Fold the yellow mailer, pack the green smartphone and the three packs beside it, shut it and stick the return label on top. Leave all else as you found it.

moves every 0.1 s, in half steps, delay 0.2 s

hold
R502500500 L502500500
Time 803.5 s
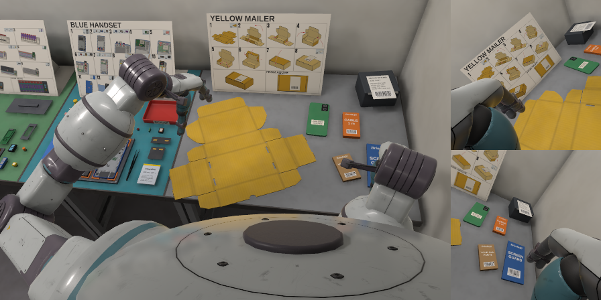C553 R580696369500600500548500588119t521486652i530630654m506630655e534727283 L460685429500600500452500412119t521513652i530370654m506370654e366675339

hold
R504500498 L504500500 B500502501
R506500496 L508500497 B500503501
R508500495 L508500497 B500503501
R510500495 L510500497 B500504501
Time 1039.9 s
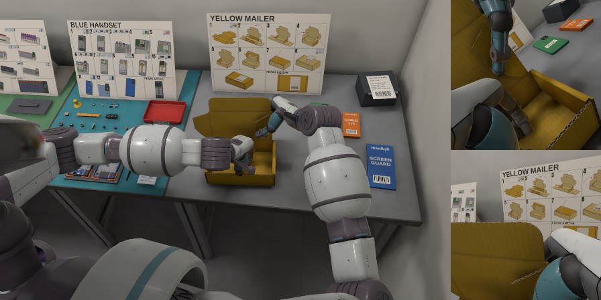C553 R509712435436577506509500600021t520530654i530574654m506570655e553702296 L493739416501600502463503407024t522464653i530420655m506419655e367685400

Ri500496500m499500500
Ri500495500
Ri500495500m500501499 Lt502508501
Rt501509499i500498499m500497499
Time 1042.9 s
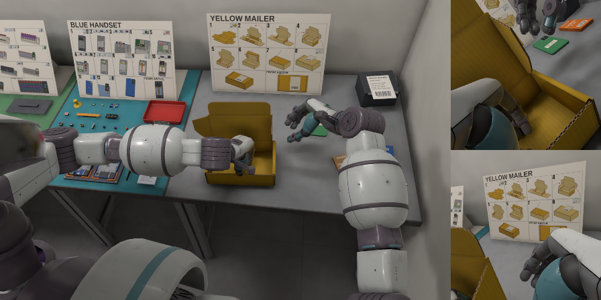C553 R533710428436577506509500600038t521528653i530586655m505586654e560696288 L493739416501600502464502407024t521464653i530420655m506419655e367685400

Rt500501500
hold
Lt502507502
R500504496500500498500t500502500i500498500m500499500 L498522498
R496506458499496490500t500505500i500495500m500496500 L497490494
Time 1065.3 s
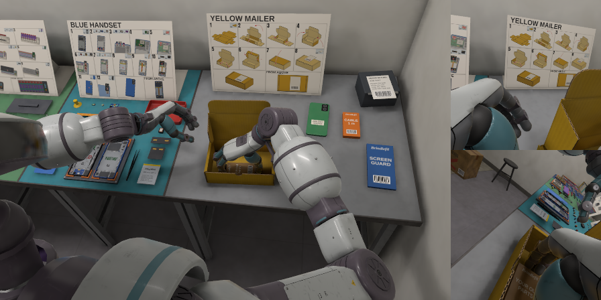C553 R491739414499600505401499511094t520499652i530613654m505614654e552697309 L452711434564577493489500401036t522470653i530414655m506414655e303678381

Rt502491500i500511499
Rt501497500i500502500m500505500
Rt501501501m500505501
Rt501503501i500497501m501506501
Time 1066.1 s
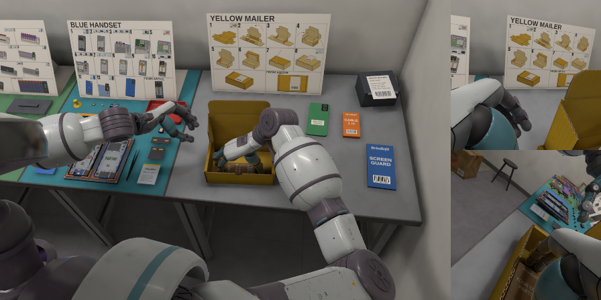C553 R492739414499600505401498511110t521492653i530623655m506622655e553697308 L453711434564577493489500401036t522470653i530414655m506414655e303678381

R500430500t500507502i500495501m500495500e517472513
R500430496t500513502i500491501m500493500
R501428492t500498499i500501500m499500500
R507432485498502500500t500495499i500503500m500502500
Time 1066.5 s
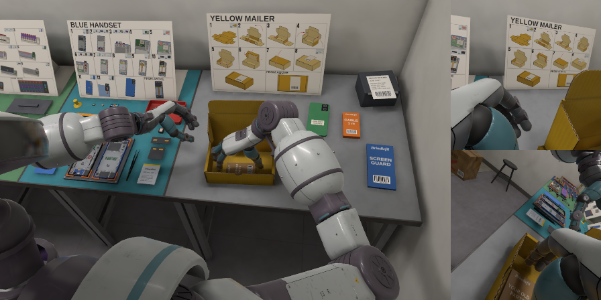C553 R491728414500600505401499511103t522497655i530619655m506621655e556693310 L452711434564577493489500401036t522470653i530414655m506414655e303678381

R528454472496516500500t500491498i500506499m500504500
R550482456492528501500t500492498i500507499m500506500
R568498450492534501500t500492498i500509498m500508500
R577498457494536501500m500507500
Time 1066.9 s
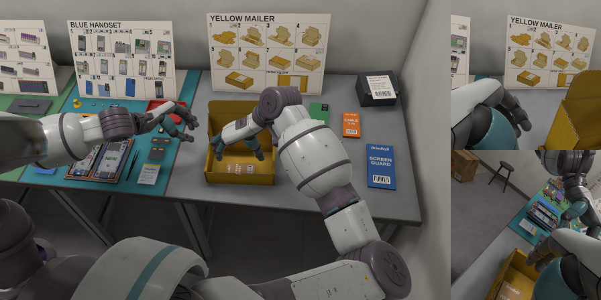C553 R495716409501600503402500519108t522494654i530621655m506622655e562688304 L452711435564577493489500401036t522470653i530414655m506414655e303678381

R588500468496536500500
R594500476498534500500
R601502481500534500500
R601502485500536500500
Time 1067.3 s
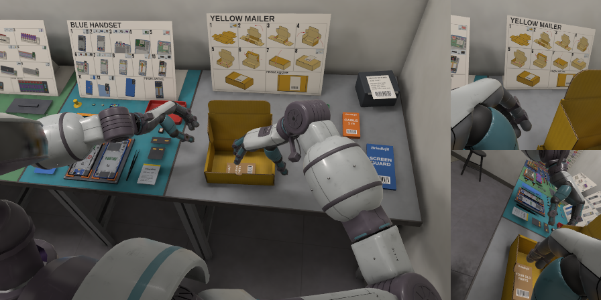C553 R513715400500600500410501544119t521487652i530630653m506630655e570683286 L453711434564577493489500401036t522470653i530414655m506414655e303678381

R598502500500536500500
R592502518500536500500
R586502541500536498500
R583500557500536498500
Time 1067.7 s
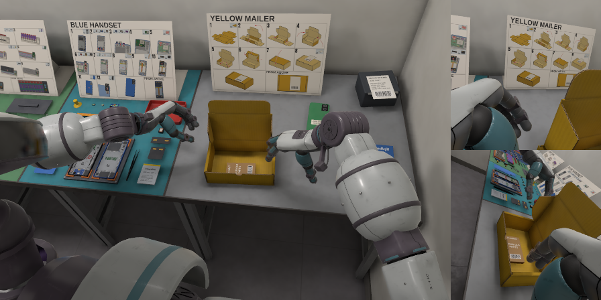C553 R535715399500600500426500567119t522486652i530630653m506630655e575677275 L453711434564577493489500401036t522470653i530414655m506414655e303678381

R580500565502534498500
R578502568502534498500
R574504570502536498500
R568510572502536498500
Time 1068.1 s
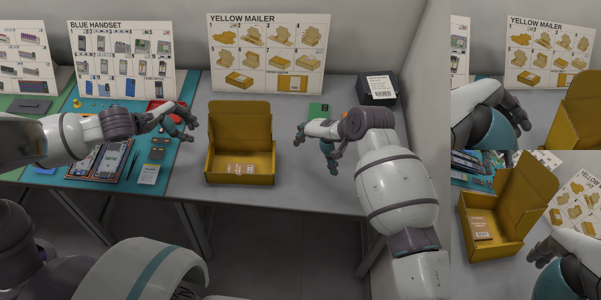C553 R553715411499600499446500584119t522486652i530630653m506630655e574678281 L452711434564577493489500401036t522470653i530414655m506414655e303678381

R561516577502536498500
R555518582502536496500
R551520582502536496500
R551522582502536496500
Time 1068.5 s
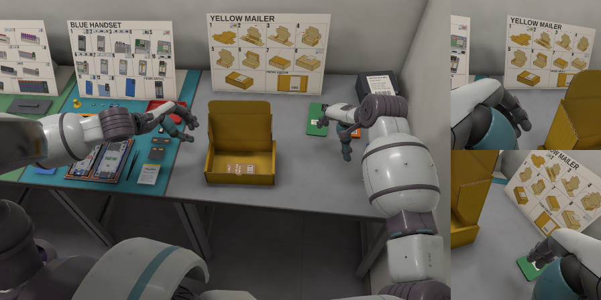C553 R568718426499600500471500596119t522486652i530630653m506630655e570681294 L453711434563577493489500401036t522470653i530414655m506414655e303678381

R551522582502536496500e476502568
R551520584504536496500
R551520584504536496500
R545520578502532496500
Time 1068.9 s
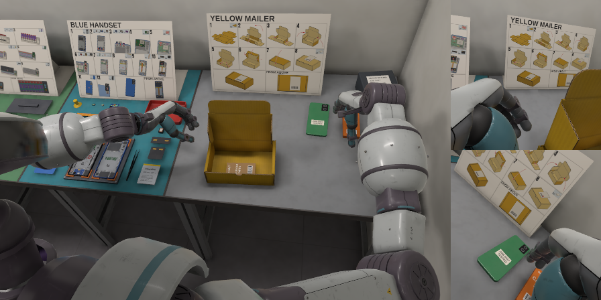C553 R581723444499600500498500600119t522486652i530630653m506630655e565681309 L453711434563577493489500401036t522470653i530414655m506414655e303678381

R526512548502520496500
R506504518
hold
R498498500
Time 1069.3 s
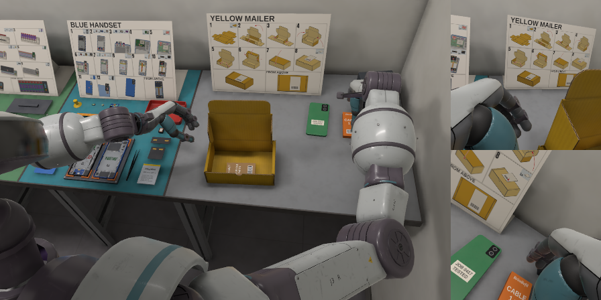C553 R589726456499600500518500598119t522486652i530630653m506630655e560680320 L452712435564577493489500401036t522470653i530414655m506414655e303678381

R500504500
R500528500
R502550498
R502552496
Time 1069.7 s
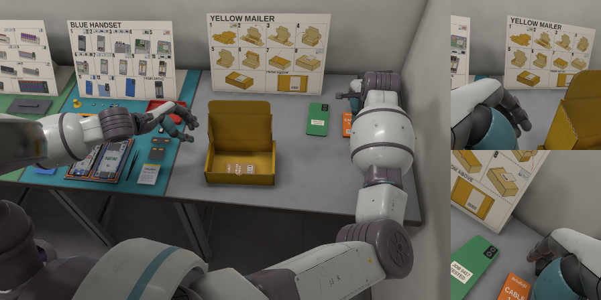C553 R589727456500600501517499598119t522486652i530630653m506630655e560681320 L452711434564577493489500401036t522470653i530414655m506414655e303678381

R502540496
R498528498
R498524500
R500520500
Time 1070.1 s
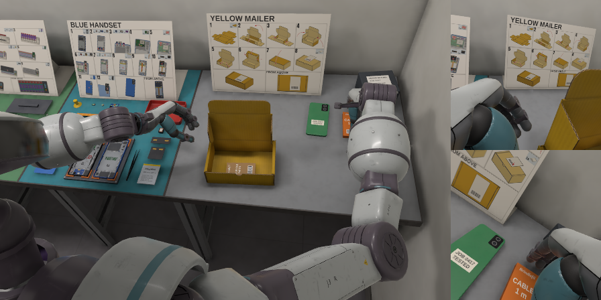C553 R589737455500600501517499598119t522486652i530630653m506630655e558684319 L453711434564577493489500401036t522470653i530414655m506414655e303678381

R500518500
R500514498
hold
hold
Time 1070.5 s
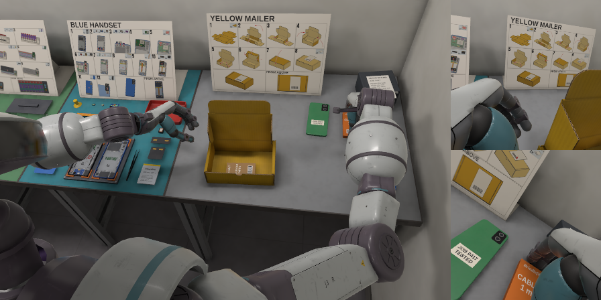C553 R589740456501600502517498598119t522486652i530630653m506630654e557685319 L452711434564577493489500401036t522470653i530414655m506414655e303678381

hold
R500508500t500502501i500498501m500497500
Rt500504501i500497501m500496500
R500504500i500497501
